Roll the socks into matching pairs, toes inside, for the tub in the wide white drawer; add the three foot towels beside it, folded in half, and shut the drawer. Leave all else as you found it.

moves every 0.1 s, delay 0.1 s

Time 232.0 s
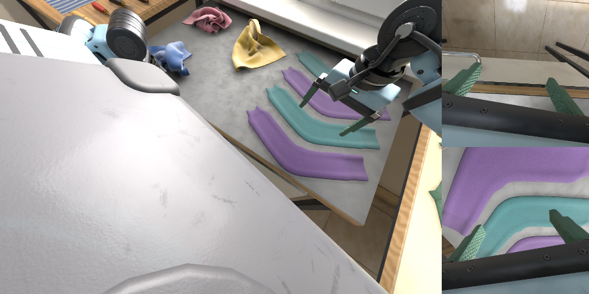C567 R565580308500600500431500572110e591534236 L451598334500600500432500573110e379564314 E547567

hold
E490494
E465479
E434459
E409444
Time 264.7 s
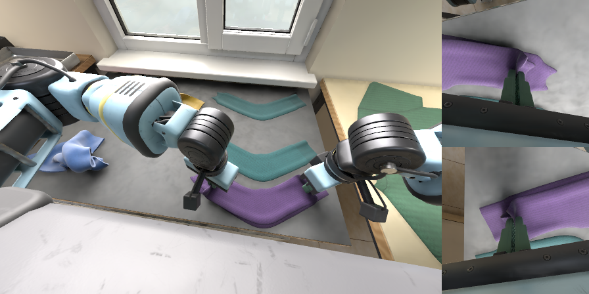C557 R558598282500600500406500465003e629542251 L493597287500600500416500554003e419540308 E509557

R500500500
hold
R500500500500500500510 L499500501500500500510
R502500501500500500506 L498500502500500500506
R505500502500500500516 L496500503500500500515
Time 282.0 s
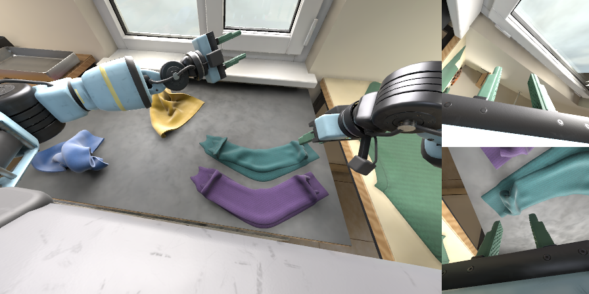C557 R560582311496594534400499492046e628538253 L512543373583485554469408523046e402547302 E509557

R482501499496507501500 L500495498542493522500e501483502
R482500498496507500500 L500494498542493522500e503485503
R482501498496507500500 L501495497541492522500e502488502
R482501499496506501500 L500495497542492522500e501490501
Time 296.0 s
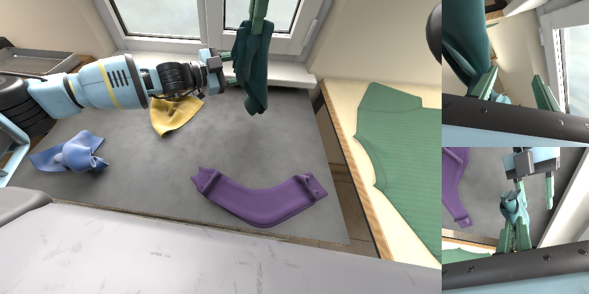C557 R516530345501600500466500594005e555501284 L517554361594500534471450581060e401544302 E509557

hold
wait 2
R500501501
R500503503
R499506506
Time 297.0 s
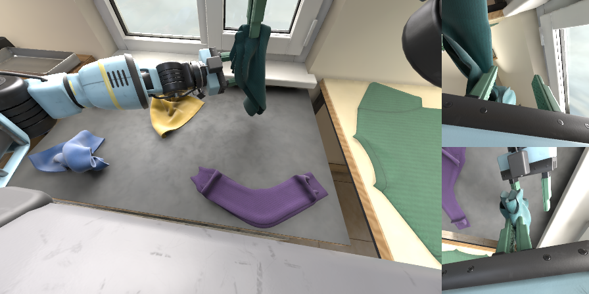C557 R515533349500600500466500594005e551503285 L517554361594500534471450581060e401544302 E509557

R500503503
R500501501
hold
hold
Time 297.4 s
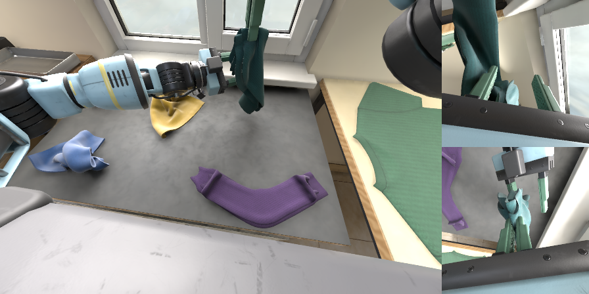C557 R515535350500600500466500594005e549504285 L517554361594500534471450581060e401544302 E509557

hold
hold
hold
hold
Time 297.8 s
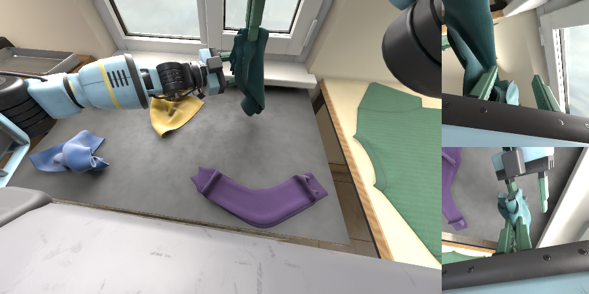C557 R515535350500600500466500594005e549504285 L517554361594500534471450581060e401544302 E509557

hold
hold
hold
hold
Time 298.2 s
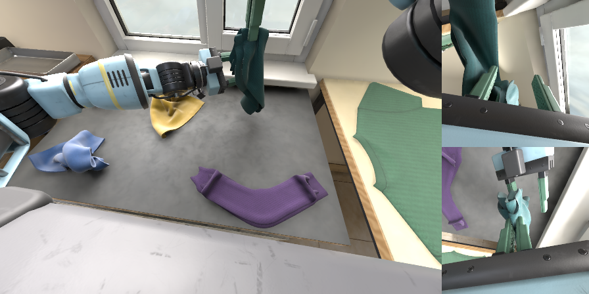C557 R515535350500600500466500594005e549504285 L517554361594500534471450581060e401544302 E509557

R500503500 L500500500500500500490
R500506500 L500500500500500500480
R500505500
R500502500
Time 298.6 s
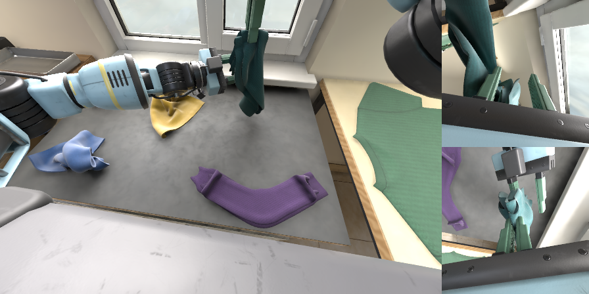C557 R515536350500600500466500594005e550505286 L517554361594500534471450581040e401544302 E509557

R500501500
hold
hold
L500500500500500500490
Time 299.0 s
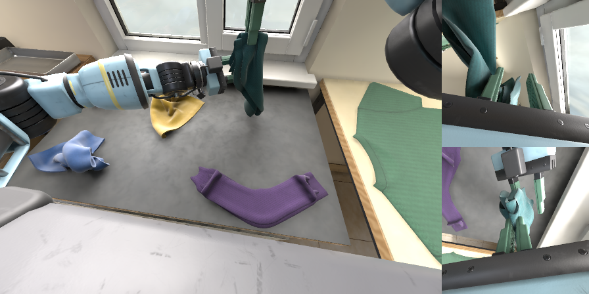C557 R515537350500600500466500594005e550505286 L517554361594500534471450581040e401544302 E509557

hold
hold
hold
L500500500500500500490
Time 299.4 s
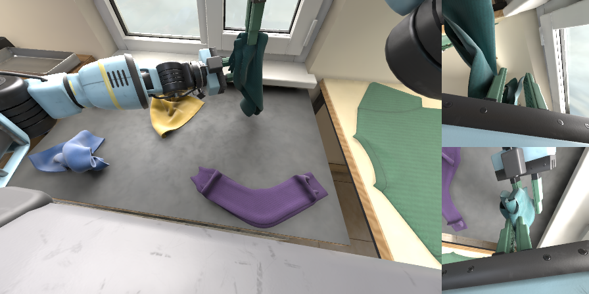C557 R515537350500600500466500594005e551505286 L517554361594500534471450581030e401544302 E509557

hold
L500500500500500500490
hold
L500500500500500500490
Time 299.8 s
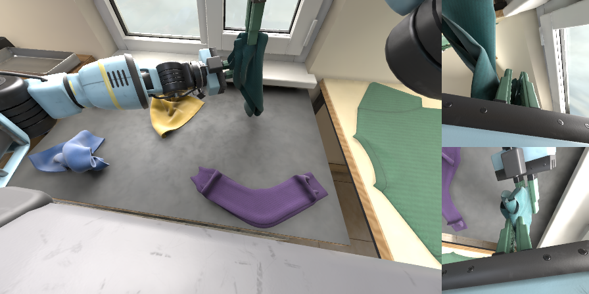C557 R515537350500600500466500594005e551505286 L517554361594500534471450581010e401544302 E509557

hold
hold
hold
hold
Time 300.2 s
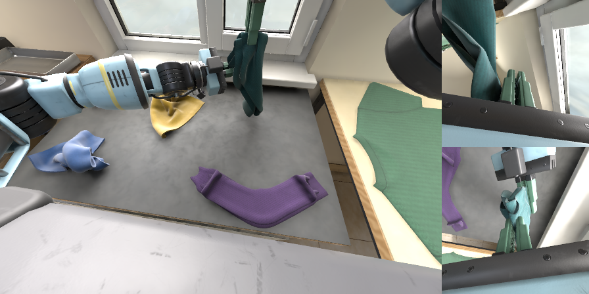C557 R515537350500600500466500594005e551505286 L517554361594500534471450581004e401544302 E509557

hold
hold
hold
hold
R501503498
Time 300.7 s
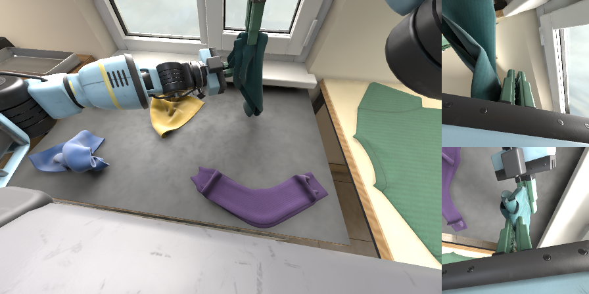C557 R515537350500600500466500594005e551505286 L517554361594500534471450581004e401544302 E509557

R502506494
R504511489 L500500500
R506515485
R506517483
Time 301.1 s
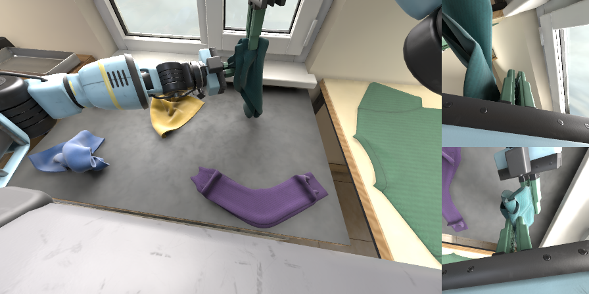C557 R516540347501600501466500594005e562507287 L517554362594500534471450581004e401544302 E509557

R506516483
R505513486
R503508491
R501504496
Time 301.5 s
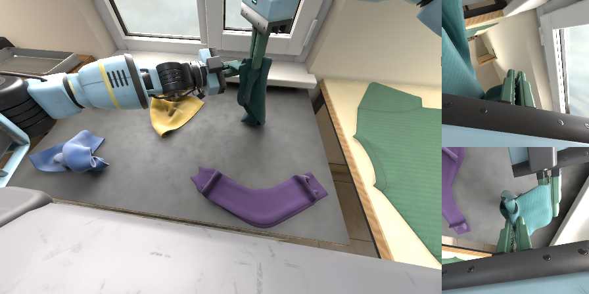C557 R519546341500600501466499594005e571509286 L517554361594500534471450581004e401544302 E509557

hold
R500500499499500500500
hold
hold
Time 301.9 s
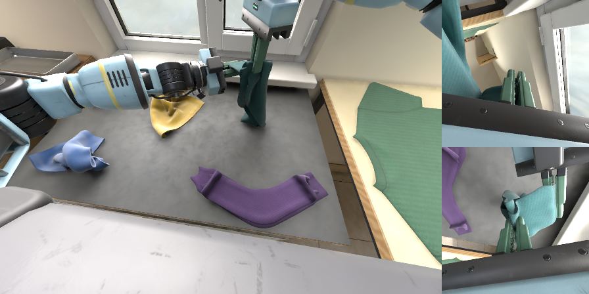C557 R519547340500600500466500594005e572510286 L517554361594500534471449581004e401544302 E509557

R500500500500500500510
R500500500500500500504
R500500500500500500514
R500500499
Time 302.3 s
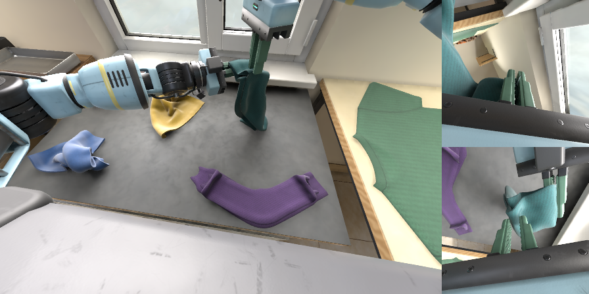C557 R519547340500600500466500594011e572510286 L517554362594500534471450581004e401544302 E509557

R501498498500500500519
R503494497
R504489496500500500509
R506481494
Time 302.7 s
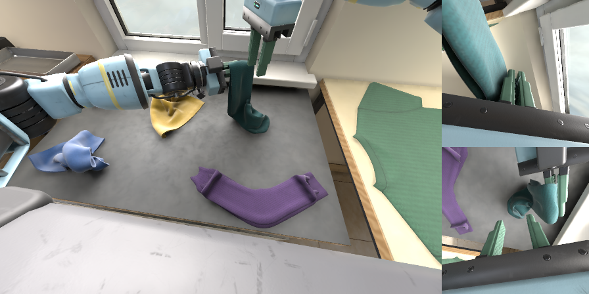C557 R519546339500600500466500594038e573509286 L517554362594500534471450581004e401544302 E509557

R508476493500500500503
R508480493
R505487495
R502494498
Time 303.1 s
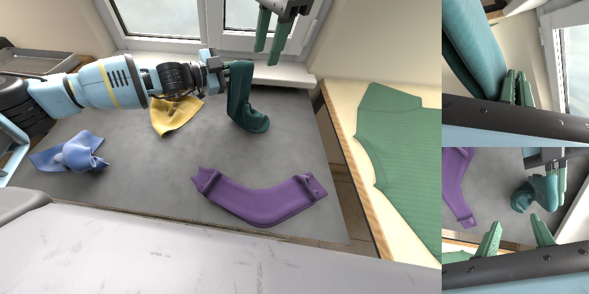C557 R522538336500600501466500594050e575505284 L517554362594500534471450581004e401544302 E509557

hold
R500500500
hold
hold
R503500499500503500500 L500500500498500499500
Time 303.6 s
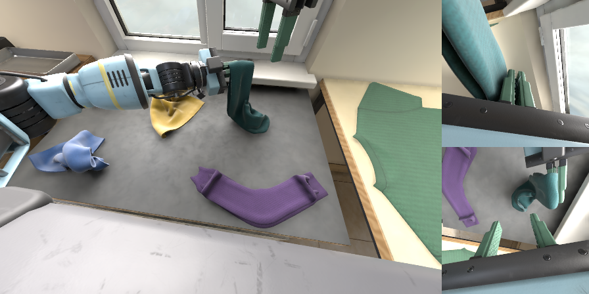C557 R523536336500600500466500594050e576505284 L517554361594500534471450581004e401544302 E509557

R507499498500506499505 L500500500495500498500
R511499497499509499500 L500500500490500497500
R514499496499512499504 L500500500486500496500
R517499495500515498500 L500500500485500495500
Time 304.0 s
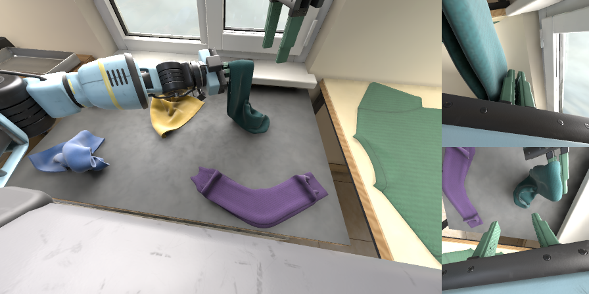C557 R527536335501600499476501597059e578504283 L517554362594500534469460586004e401543302 E509557

R519498495500516498504 L500500500485500494500
R518499495500516498500 L500500500485500495500
R518499496500516498504 L500500500485500495500
R517499496499516498500e511495493 L500500500485500495500
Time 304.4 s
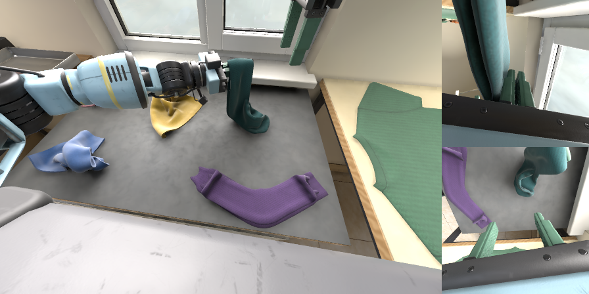C557 R535535332504600499503501600067e585503281 L517553362594500534467486593004e401541303 E509557

R516500497499516499504 L500501500485500495500
R514500497500516498500 L500499500485500495500
R513499497500516498505 L500500499485500495500
R511499498499516498500 L501500498485500495500
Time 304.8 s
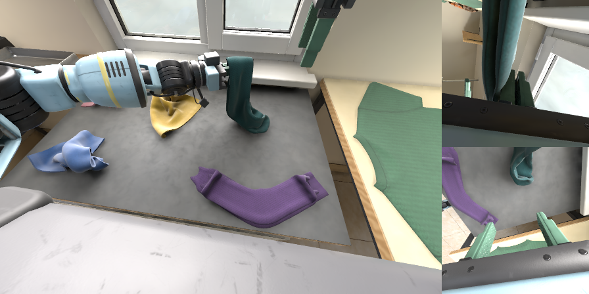C557 R542535331506600497528501596076e589502278 L517553361594500533467510594004e401539303 E509557

R509500499499516498504 L502500498485500495500
R506500500500516498500 L502500497485500495500
R505500501500516498500 L502500495485501495500
R504500501499516499500 L502500495485501495500
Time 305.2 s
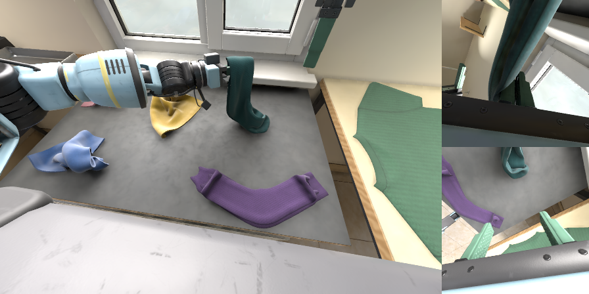C557 R545535331508600495551500586080e590501278 L517553360595500533469534589004e402537303 E509557

R502501502498516499504 L502500495485501495500
R502501504497516499500 L502500495485501495500
R502502506497516499500 L502499496485501495500
R502502507497516498500 L502500496485501496500
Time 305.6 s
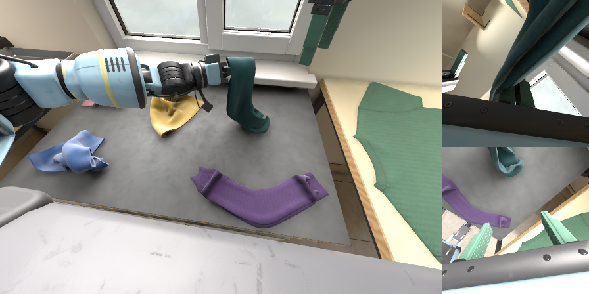C557 R546535332508599489570503571084e587501279 L518553358595500531474555579004e402535303 E509557

R503503507498516498504 L502500495485501496500
R503503508498516499500 L502500495485501496500
R503503509497516499500 L502501495484501496500
R503504510497516499500 L502500495485501496500
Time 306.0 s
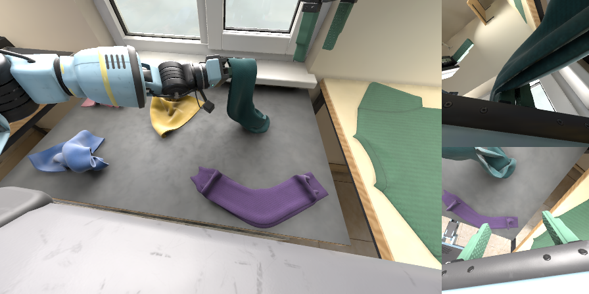C557 R547536336506598483586503551088e582502281 L519553356596501529480574564004e403532304 E509557

R503505511498516499504 L502500496485500495500
R504504510498516498500 L502500496485500495500
R503504510498516498500 L502500495484501496500
R502504510498516499500e483501505 L502500495484501496500
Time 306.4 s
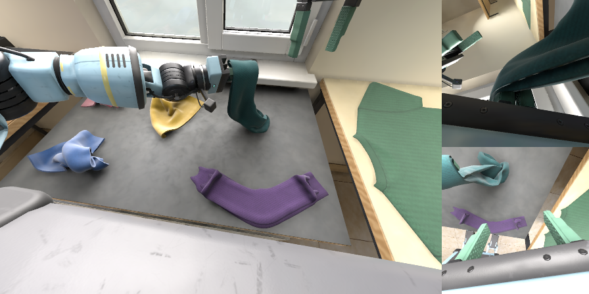C557 R549538341503598478596503528092e576504284 L520553354596501528486588546004e403531304 E509557

R503505509497516499504e481501504 L502500495485501496500
R502505508497516499500e479500504 L502500495485501496500
R502505507497515499500e478501503 L502500495485501497500
R502503506498515499500e480502503 L502500495485501497500
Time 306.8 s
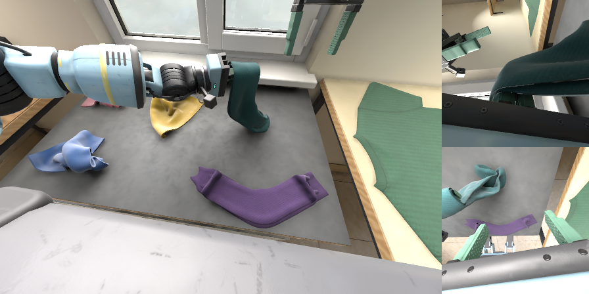C557 R550540344499596473600502504096e567505285 L521553352597501526492597524004e404528304 E509557

R501503505498515498504e480505502 L502500496485500497500
R500503503498515498500e483506502 L502501496485500497500
R499503502498515499500 L501500496485500496500
R499504501498516500500 L501501495485501496500
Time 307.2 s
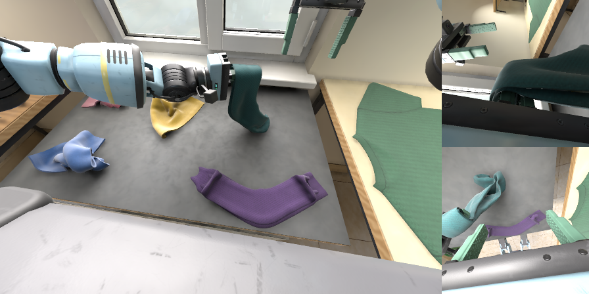C557 R550542346495596471599500483100e561507287 L522554350597502524497600505004e405527304 E509557

R499504501498516501500 L502499496485501497500
R499504500498516502500 L502500495485501497500
R499503500499516502504 L502500495484500497500
R498503500499516502500 L502500495484500497500
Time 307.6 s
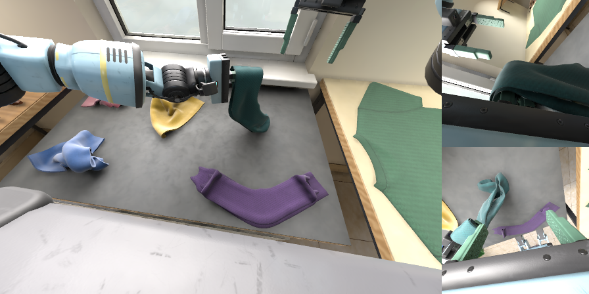C557 R549543346486595471591501460100e562508287 L523554348597502522502598482004e405525304 E509557

R498503500498516502500 L502500495485501497500
R498503500498516502500 L501500495485501497500
R499503501499517501500 L501500495484500497500
R499503501499516501500 L502500495484500497500
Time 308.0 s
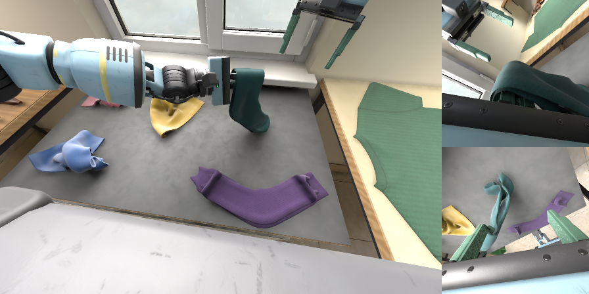C557 R548545346477593473579502438104e570505285 L523553346598503521506591459004e406523304 E509557

R499504501499516502503 L502500496485500497500
R499504501498516502500 L502501496484501497500
R499503501498516502500 L501500495484501497500
R498503501499516502500 L501500496488500498500
